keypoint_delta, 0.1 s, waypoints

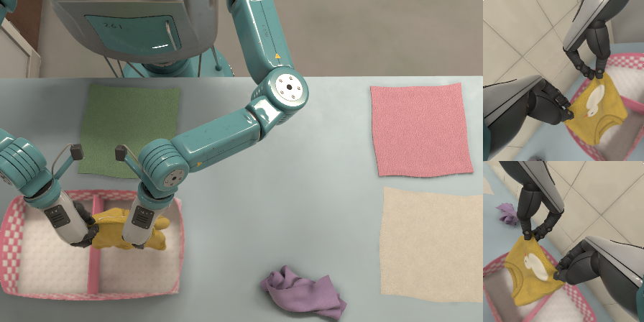R -309 1002 105, 12 99 3, 34 -1 -94, 0, tips 16 38 125, 20 52 126, 6 52 126. L -208 1003 104, -12 99 4, 34 0 94, 1, tips 16 -37 125, 21 -54 126, 2 -52 125. Base. Camera 2042, 0 97 23, 100 0 0

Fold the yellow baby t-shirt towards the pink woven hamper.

R497478540504500491504498491t503535483i499478489m499487492 L501476541498501484501499493t504465483i498522489m502511494 B500500500
